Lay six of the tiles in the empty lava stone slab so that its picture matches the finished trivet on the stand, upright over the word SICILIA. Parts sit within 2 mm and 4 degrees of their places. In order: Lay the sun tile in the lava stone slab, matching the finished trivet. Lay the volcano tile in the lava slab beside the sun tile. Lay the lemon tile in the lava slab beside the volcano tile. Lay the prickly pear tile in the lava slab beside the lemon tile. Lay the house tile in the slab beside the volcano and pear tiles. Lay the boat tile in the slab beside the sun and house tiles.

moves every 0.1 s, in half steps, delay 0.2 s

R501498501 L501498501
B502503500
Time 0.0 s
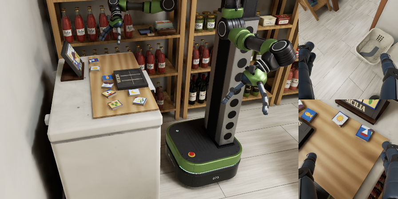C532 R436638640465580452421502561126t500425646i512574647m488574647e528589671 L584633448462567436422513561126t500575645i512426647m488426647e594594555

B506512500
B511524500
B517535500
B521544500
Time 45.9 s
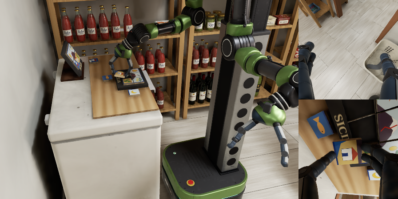C532 R459654562481598495598519507048t500467645i512533647m488533647e558594613 L574632387462567436422513561126t500575645i512426647m488426647e584594495

hold
hold
hold
R501508501501500501500
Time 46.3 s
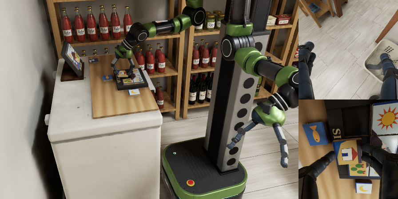C532 R461657567488599503597511523048t500467645i512533647m488533647e558594613 L574633387462567436422513561126t500575645i512426647m488426647e584594495

R501516501504500501500
R501520501
R501518501
R501514501
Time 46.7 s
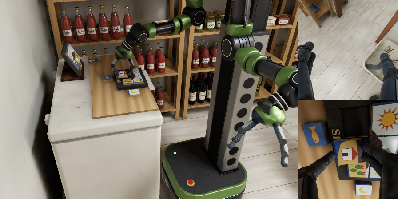C532 R461658567488599505597511523048t500467645i512533647m488533647e558594613 L574633387462567436422513561126t500575645i512426647m488426647e584594495

R501508501
R503504500
R503502497497500500500
R503502497496500499500
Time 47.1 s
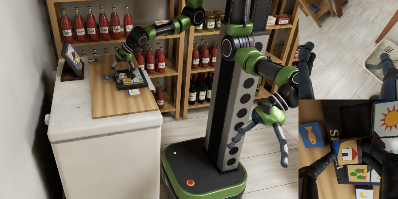C532 R461661567488599505597511523048t500467645i512533647m488533647e558594613 L574633387462567436422513561126t500575645i512426647m488426647e584594495

R503502500493500499500
R502502504491500498500
R500502506489500498500
R500500506
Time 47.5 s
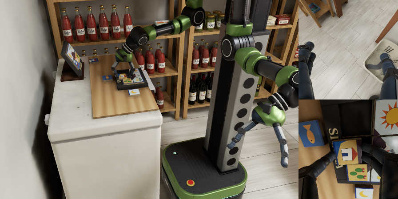C532 R461661566488599503597511522048t500467645i512533647m488533647e558594613 L574633387462567436422513561126t500575645i512426647m488426647e584594495

hold
hold
hold
hold
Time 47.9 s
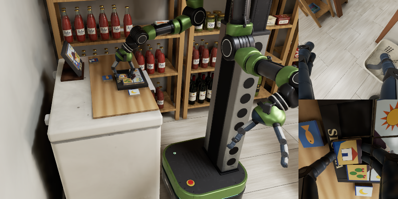C532 R461661566489599498597511522048t500467645i512533647m488533647e559594613 L574633387462567436422513561126t500575645i512426647m488426647e584594495

hold
R500502500
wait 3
R500500500500500497500t500509499i500493499m500493499
R500500500500500494500t500500501i500499500m500499500
R499498501502500491500t500498500i500502500m500502500
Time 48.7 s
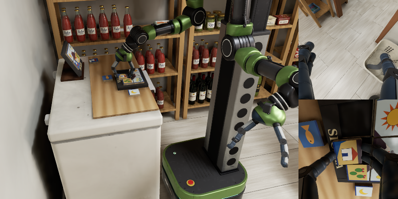C532 R461661566489599498597511522048t500467645i512533647m488533647e558594613 L574632387462567436422513561126t500575645i512426647m488426647e584594495

R500496503504500487500t500497500i500503500m500503500
R499494501505500480500t500497499i500503500m500504500
R499490501505500474500i500503500m500503500
R499488501506500470500i500502500
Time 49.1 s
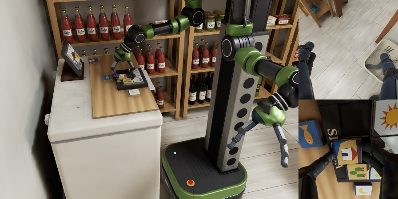C532 R461661566496600500597504522054t500464646i512535647m488535647e556595612 L574633387462567436422513561126t500575645i512426647m488426647e584594495

R504488501506500470500t500499500i500501500
R513492504
R523496508501500490500
R524498509
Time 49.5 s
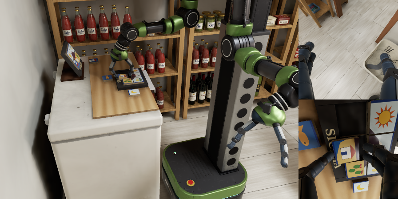C532 R462659566514599504596486522058t500462645i512537647m488537647e548595607 L574633387462567436422513561126t500575645i512426647m488426647e584594495

R523500508
R517502505
hold
hold
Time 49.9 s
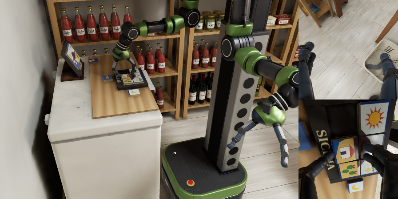C532 R465659567515599504596484522058t500462645i512537647m488537647e550595608 L574632387462567436422513561126t500575645i512426647m488426647e584594495

hold
hold
R503500503
Rt500500501
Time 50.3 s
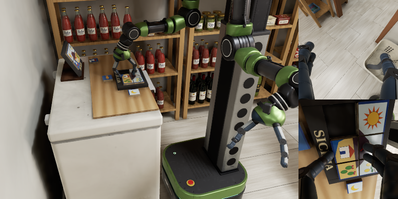C532 R466660567515599504596484522058t500462645i512537647m488537647e551595609 L574633387462567436422513561126t500575645i512426647m488426647e584594495

hold
Rt500501501
R501494501t500498500i500503500m500503500
R501484501t500497500
R500476503500500503500
R500470506498502509500
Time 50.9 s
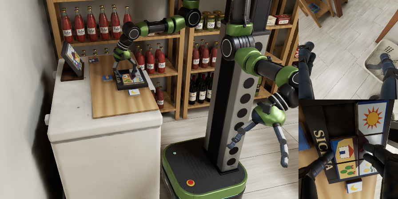C532 R466659567515599504596485522062t500460646i512539647m488539647e551595609 L574633387462567436422513561126t500575645i512426647m488426647e584594495

R492468517494510521500
R479470535486522539500t500500499
R459472560481538553500
R438476585479554565500
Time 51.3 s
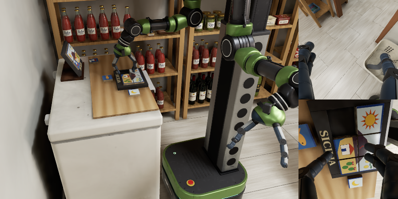C532 R464654570504600500599497517064t500458646i512540647m488540647e557595611 L574633387462567436422513561126t500575645i512426647m488426647e584594495

R421482601477566566500
R410490610477572560500
R401498613476572546500
R397502615479574529500
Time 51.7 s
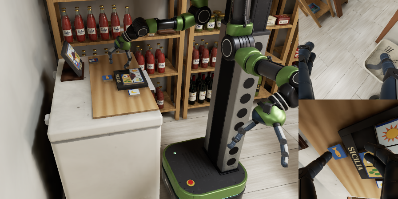C532 R452650583469595492594529484064t500458645i512540647m488540647e566593614 L574632387462567436422513561126t500575645i512426647m488426647e584594495

R394506618479574511500
R392510621479576497500
R390518622481576480500
R390524619480576463500
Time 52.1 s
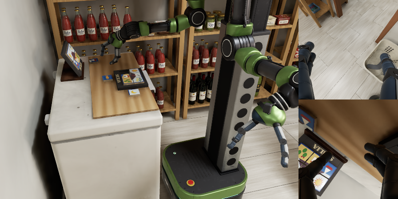C532 R434651603453588497572537442064t500459645i512540647m488540647e560594610 L574633387462567436422513561126t500575645i512426647m488426647e584594495

R397524609482570451500
R410522594484562444500
R435518571488546445500
R461510545491530454500
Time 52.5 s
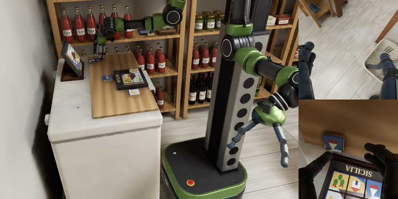C532 R415656623473596503545515412064t500459645i512540647m488540647e529592607 L574633387462567436422513561126t500575645i512426647m488426647e584594495

R483504525496516469500
R496500510498508485500
hold
hold
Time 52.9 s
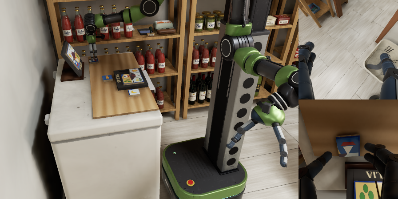C532 R409659631500600500530500405064t500459645i512540647m488540647e498579610 L574632387462567436422513561126t500575645i512426647m488426647e584594495

hold
R500498500
hold
hold
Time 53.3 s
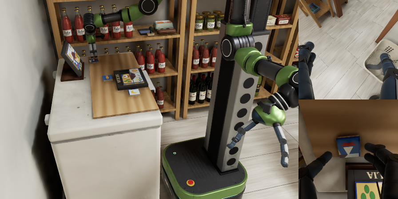C532 R409658631500600500530500405064t500459645i512540647m488540647e497578610 L574632387462567436422513561126t500575645i512426647m488426647e584594495

R501496499
hold
hold
hold
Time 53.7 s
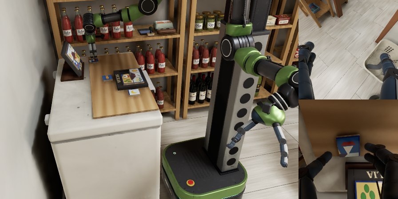C532 R409658631500600500530500405064t500459645i512540647m488540647e497578610 L574632387462567436422513561126t500575645i512426647m488426647e584594495

R501512501500498500500
R503524500
R504532501
R501532501
R501526501
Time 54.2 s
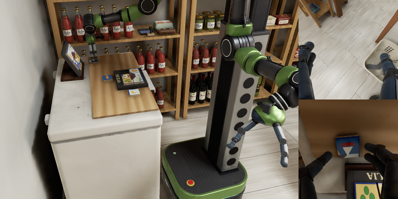C532 R409661630501600500531500405064t500459645i512540647m488540647e496577610 L574632387462567436422513561126t500575645i512426647m488426647e584594495

R501518501
R503510500
hold
hold
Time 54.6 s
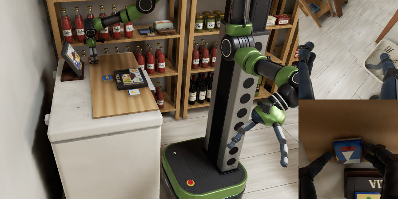C532 R409665630500600500531500405064t500459645i512540647m488540647e494576610 L574632387462567436422513561126t500575645i512426647m488426647e584594495

hold
Rt500509501i500492500m500492500
R501496501t500512501i500488500m500488500
Rt500512501i500488500m500488500
Rt500508500m500488500
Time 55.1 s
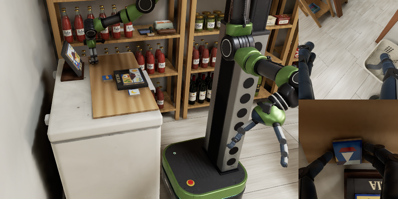C532 R409666630500600500531500405057t500462646i512537647m488537647e494576610 L574632387462567436422513561126t500575645i512426647m488426647e584594495

Rt500507498i500496499m500496499
R501496501t500513496i500491497m500492497
R501482501t500518494i500487496m500488496
R501466501499500501500t500517495
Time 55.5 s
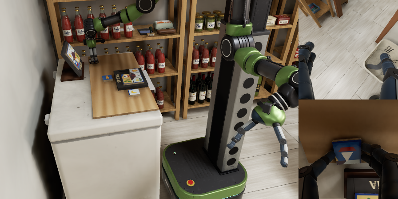C532 R409665630500600500531500405050t500466646i512533647m488533648e494576610 L574632387462567436422513561126t500575645i512426647m488426647e584594495

R503454500500500506500t500517496i500485497m500486497
R507450498501502514500
R513450495503510530500
R519452491503518544500
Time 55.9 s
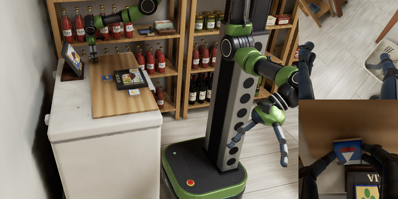C532 R409659630497600500530501405048t500468645i512533647m488533647e499580610 L574632387462567436422513561126t500575645i512426647m488426647e584594495

R529458483500534557500
R537466474494548563500
R545478466481566559500
R552488458468578549500
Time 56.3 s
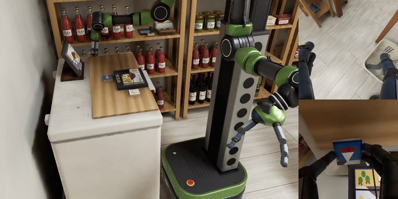C532 R412651628467594504511508401048t500468645i512533647m488533647e518589608 L574632387462567436422513561126t500575645i512426647m488426647e584594495

R556496454455586532500
R560500452447590516500
R559500451441592505500
R560500449438592500500
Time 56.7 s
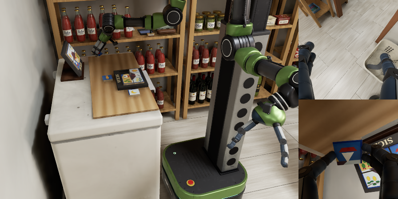C532 R420649621448585505469486406048t500468645i512533647m488533647e529592607 L574633387462567436422513561126t500575645i512426647m488426647e584594495

R560498449438592497500
R563498449438592497500
R563498449439592495500
R562500448439592495500
